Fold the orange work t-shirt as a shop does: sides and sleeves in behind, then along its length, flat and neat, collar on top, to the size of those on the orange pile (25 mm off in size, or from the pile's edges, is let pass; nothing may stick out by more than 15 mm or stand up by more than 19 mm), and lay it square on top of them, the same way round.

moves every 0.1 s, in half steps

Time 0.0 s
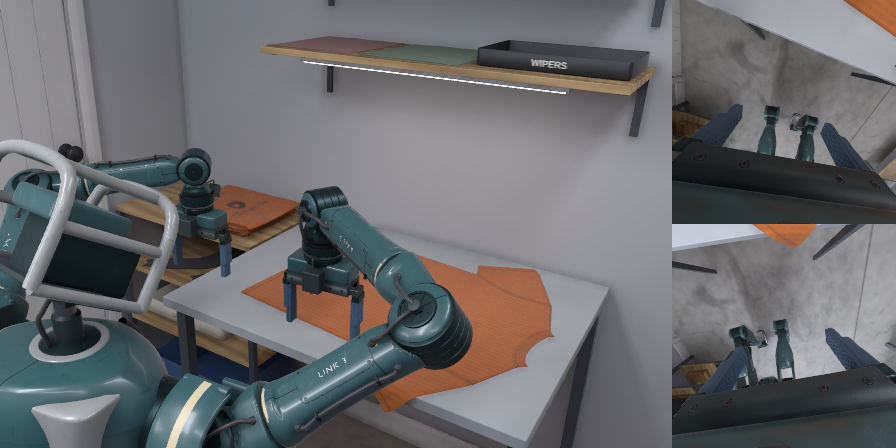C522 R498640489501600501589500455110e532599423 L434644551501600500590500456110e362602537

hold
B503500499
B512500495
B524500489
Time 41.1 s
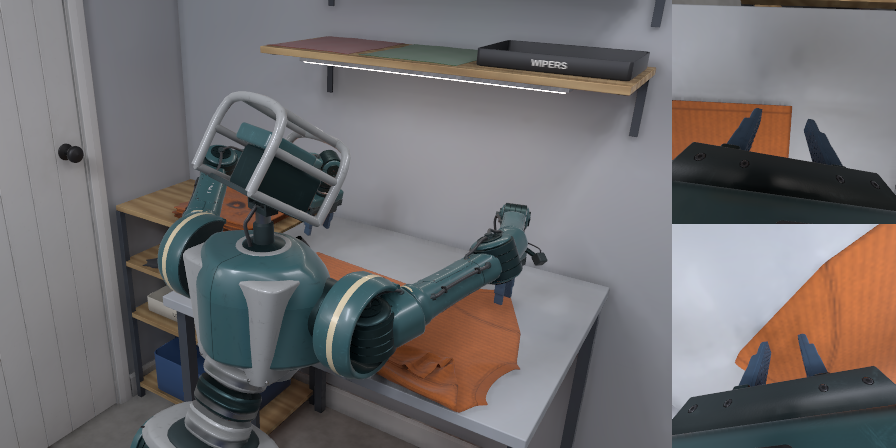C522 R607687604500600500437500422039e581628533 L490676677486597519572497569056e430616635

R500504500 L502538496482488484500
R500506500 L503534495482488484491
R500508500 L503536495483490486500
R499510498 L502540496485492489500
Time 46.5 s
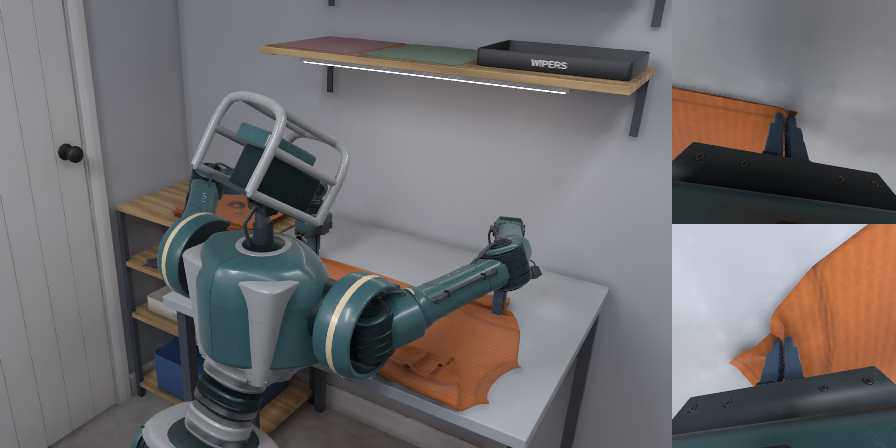C522 R604694600500600500437500422004e584629528 L488695672500600500563500578004e423628638

R500510500500500500505 L498508501500500500500
hold
R499506498 L500506500
R499498498502500499500 L500500500502500499505
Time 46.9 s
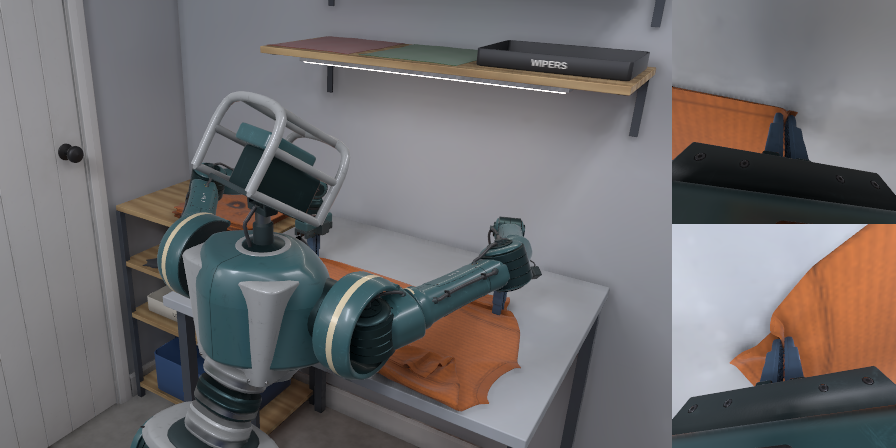C522 R604694600501600500437501422004e584629528 L488695672500600500563500578004e423628638

R496486495505500496500 L497492500503500497500
R494468492506500495500 L495482497505500496505
R491456489509500495500 L494474492506500495500
R488454486509500495500 L494472492506500495500
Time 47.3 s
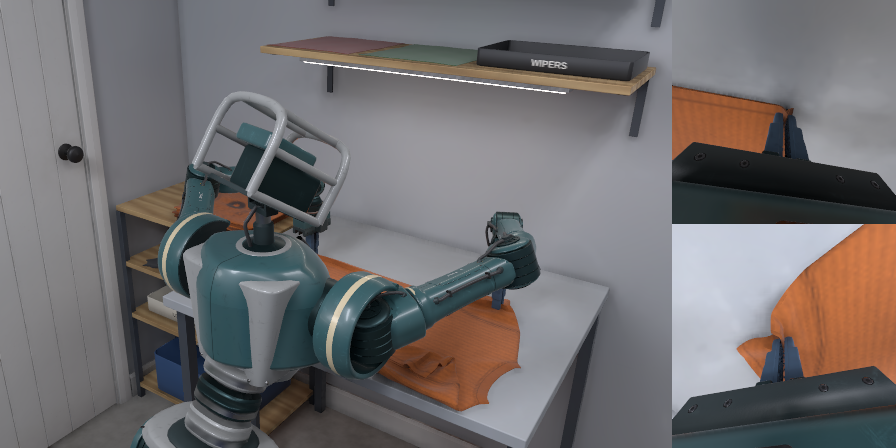C522 R603688598504600505437506422004e586624522 L487692671503600503563496578005e419627637

R487458485508500494500 L494474490506500495500
R485460482508500494500 L493476488506500495500
R482462479508500494500 L490478488506500495500
R479464475508500494500 L488480486508500494500
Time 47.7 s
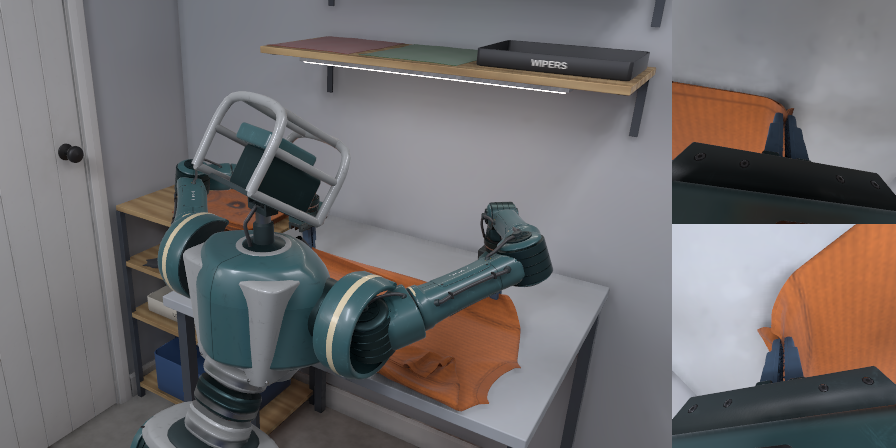C522 R600680594509599511438514423004e588618513 L486686668507599508562489577005e413625636

R478468474506500495500 L487484485508500494500
R476472471506500495500 L486486483509500495500
R473476468507500496500 L487488482506500495500
R473480465506500498500e502482456 L486490480506500495500
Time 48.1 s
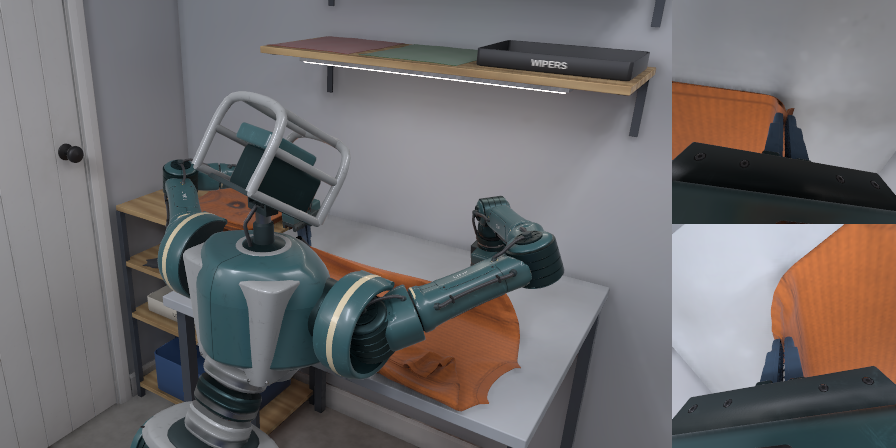C522 R594673588513598516438521424004e589614504 L483683665511598514562482577005e406625634

R473484465505500496500 L485492482506500495500
R470488465505500496500 L485492482508500494500
R470490465505500496500 L486494480508500494500
R472494463505500496500 L486498480508500494500
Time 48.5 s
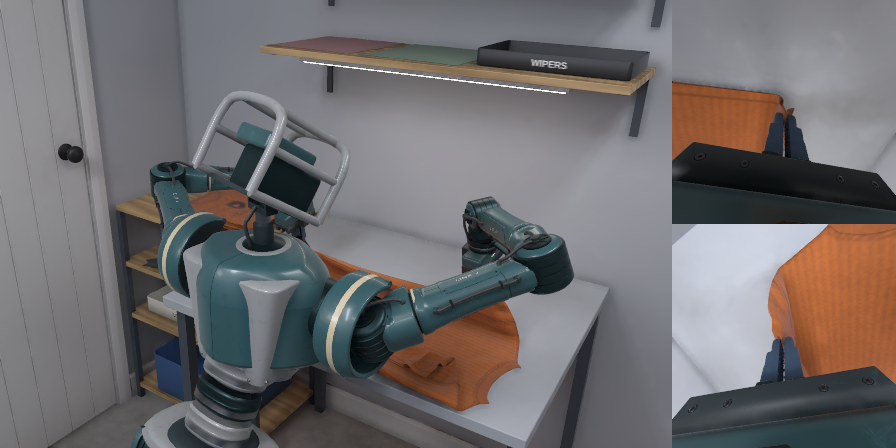C522 R588670580516597520439526425004e590612494 L480681661516597520561475575005e398626632

R472500463505500496500 L483500480508500494500
R472506463503500497500 L483504480506500495500
R470512465503500497500 L486506480506500495500
R470516465503500497500 L486510480508500494500
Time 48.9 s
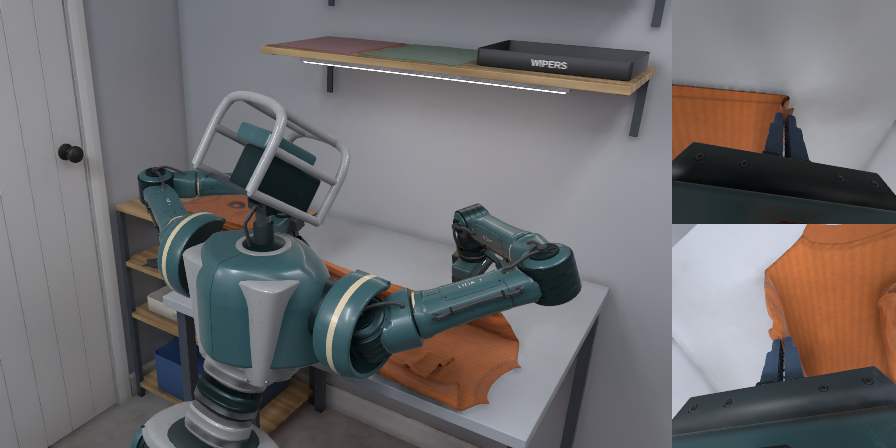C522 R582671572519595523440530426004e590613486 L477682656520595525559468574005e392629629

R473520465503500497500e498504470 L485512482508500494500
R475522467503500497500 L485514482506500495500e474510485
R473524468503500497500 L486514483506500495500
R474528469503500497500 L489514483508500494500
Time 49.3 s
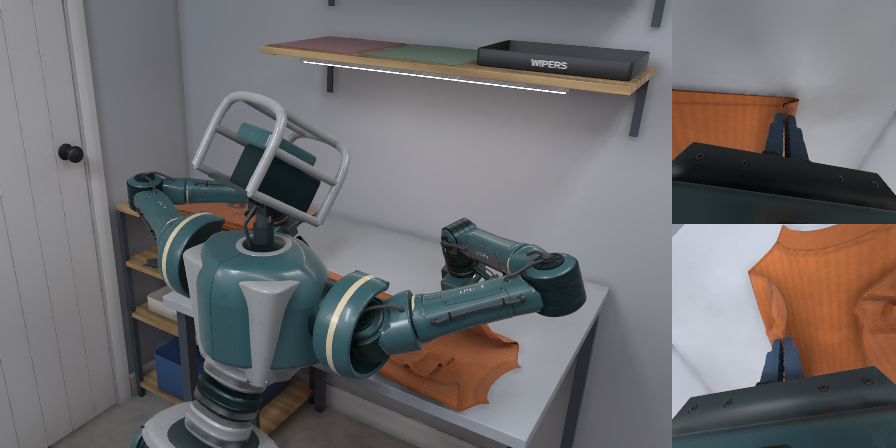C522 R576676565521594526441533427004e590614480 L473685652524592530558461572005e386632626

R477532472 L486518483508500494500
R478536474502500499500 L487518485508500494500
R479538475503500497500 L488518486506500495500
R482538479 L491522489506500495500
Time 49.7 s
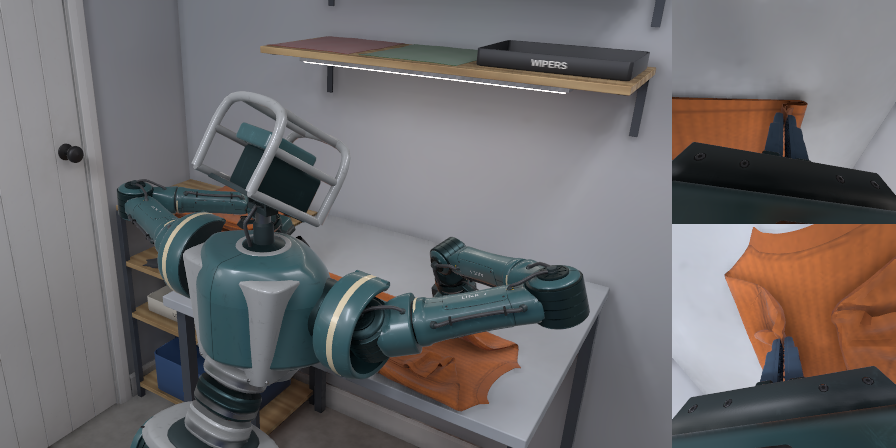C522 R572684559523593528441536427004e591618477 L471688649528589535556455570005e381636622

R485540482502500499500 L492522491506500495500
R490534488 L494518492505500496500
R494524492 L498512494503500497500
R497512497
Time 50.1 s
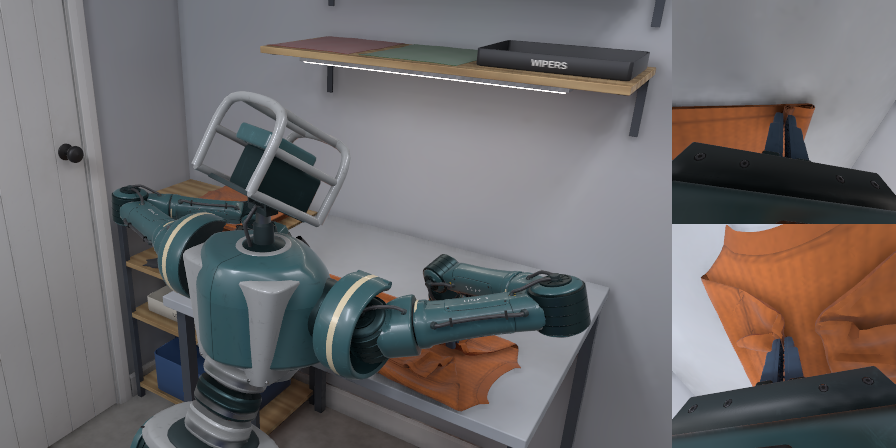C522 R569691556523593528442537428004e592621477 L470692647531587538555451568005e378638620

L499502498
hold
hold
R500500500502500499500
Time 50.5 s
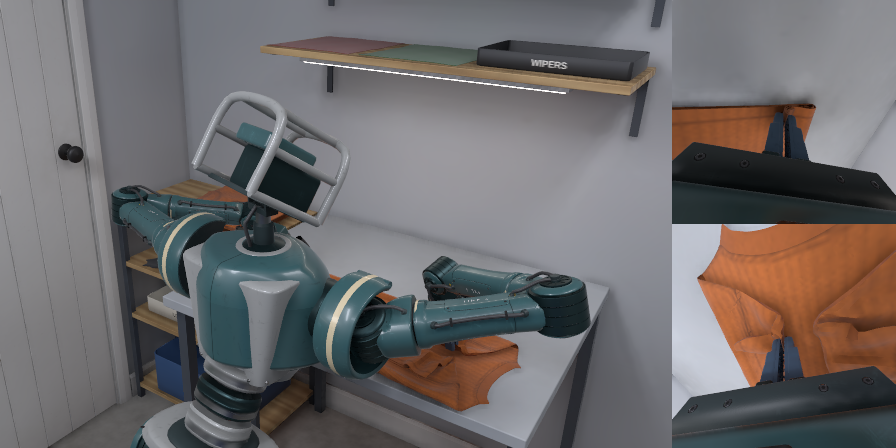C522 R569691556523593528442536428004e592621477 L469692647531587538554451568005e378638620

hold
hold
R500498500500500500522 L500498500500500500521
hold
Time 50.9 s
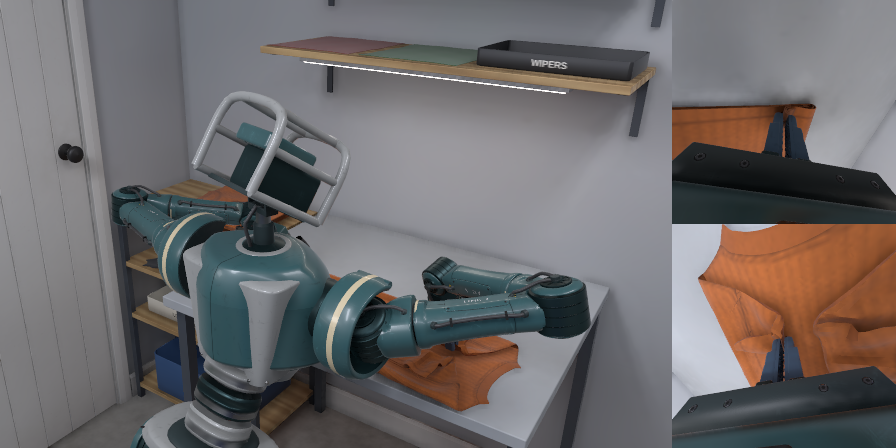C522 R569691556524593529442537428007e592621477 L469692647531587538554451568010e378638620

R500496497 L495498494498502501500
R498492494498500501500 L487496485497502505508
R494484492497500503500 L479494475494500508500
R491478489494500505500 L474492469489500509500
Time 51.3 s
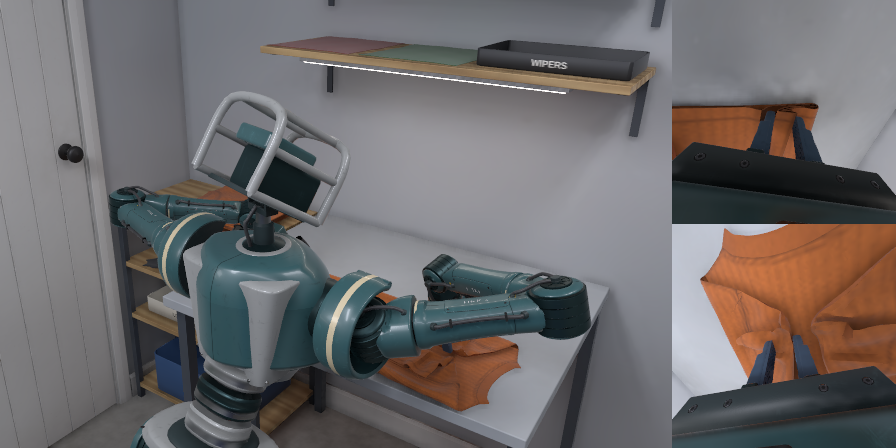C522 R569689555523593528441536428026e592621475 L467692644528589536556454569026e377639619

R490474488491498508500 L470490465483500514500
R487470487488496507506 L469490463480500517506
R485468489485494510500 L475488467479504518500
R484464493485490510507 L478484474479506518505
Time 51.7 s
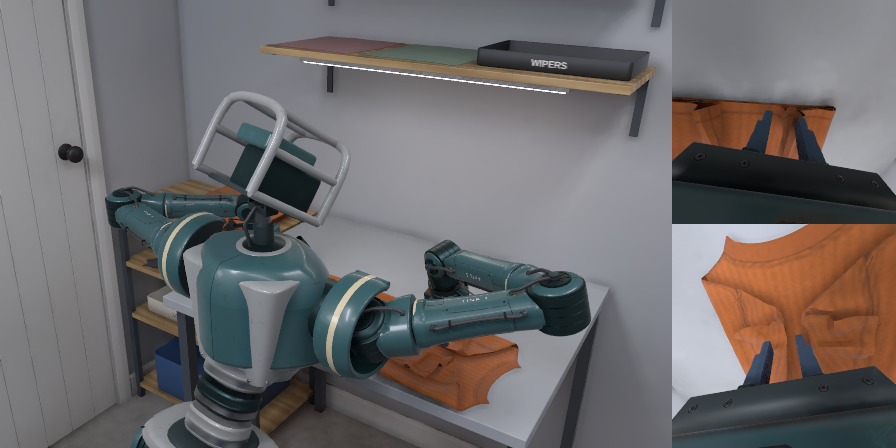C522 R566683552516597520441526423032e591618475 L461689637519596523561471573032e376639618

R482462497485486510500 L486474483481510518500
R480460501484484508504 L490464488484516516504
R480462504485484507500 L495458491486518514500
R478466505488486507500 L495460494487514513500
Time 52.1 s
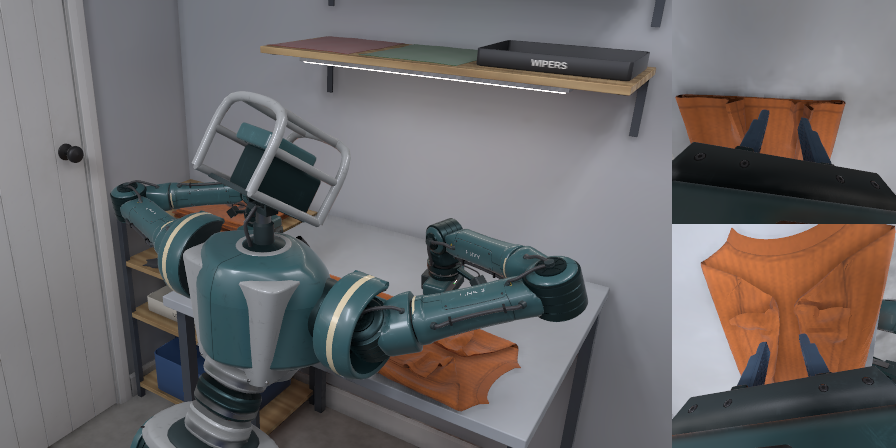C522 R561675552508599510449513415042e590614479 L458682633508599509571487569042e379635621

R483474504492488506500 L497466497492510509500
R488480505495492504500 L499474498495508507500e511482507
R494490502496496501500 L499488498e508488504
R498498501497498500503 L500496500498502501503e504496502
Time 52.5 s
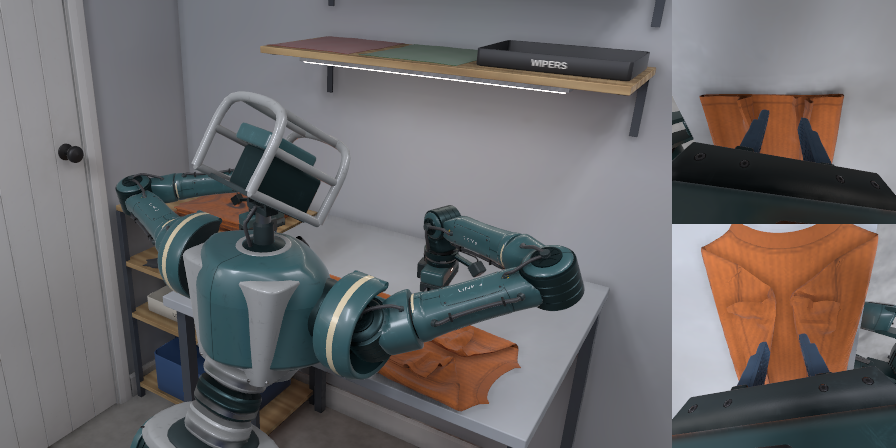C522 R559670553505600506454507411042e589611482 L458676633504600505576494565042e382632623

R500500500500500500500 Le500500500
hold
hold
hold
B499501500
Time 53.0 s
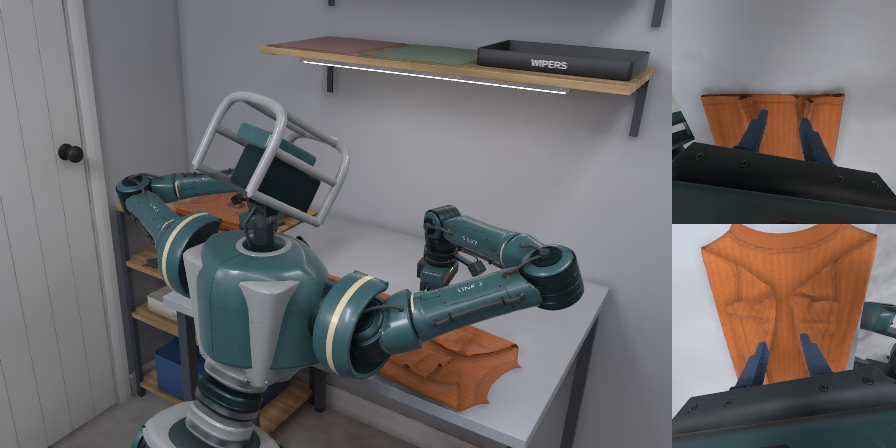C522 R559670553505600506454507411045e589611482 L458676633504600504576495565045e382632623

B498506500
B496512500
R498500501 B495519500
B493524501
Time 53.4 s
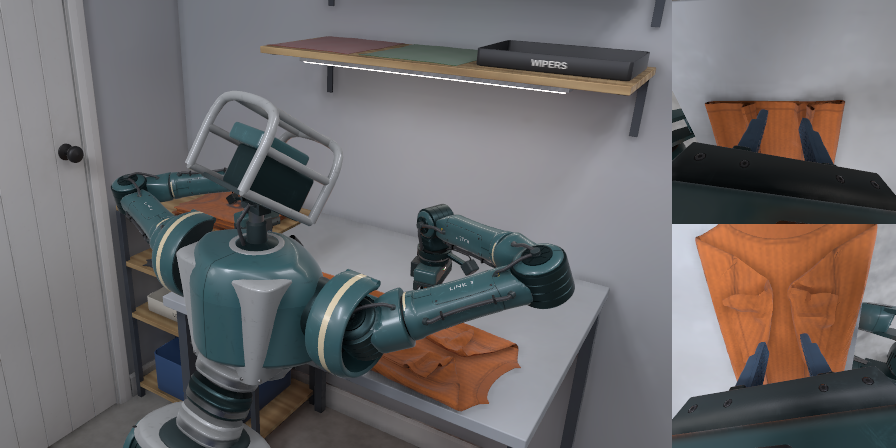C522 R554670555504600506454507411045e585611484 L453676635503600504576495565045e377632625

B492529501
B491532501
B490534500
B490535500
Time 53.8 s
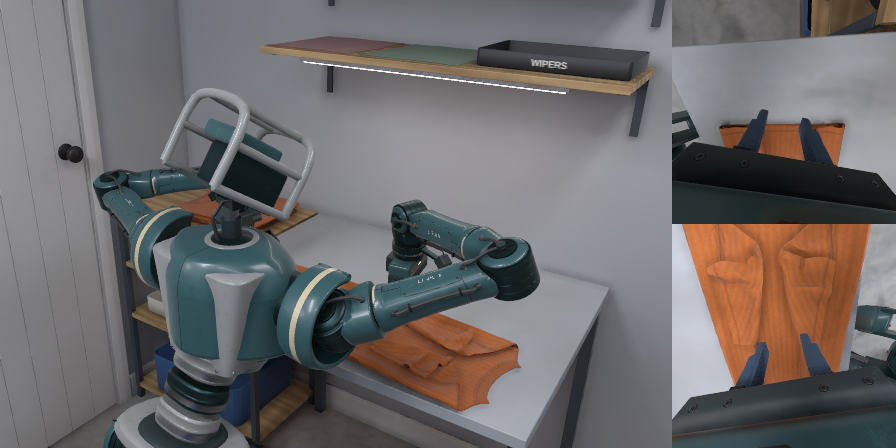C522 R541670561505600506455507411045e572611490 L440677640503600504576495565045e364632630

B490534500
B491532501
B492529501
B493525501
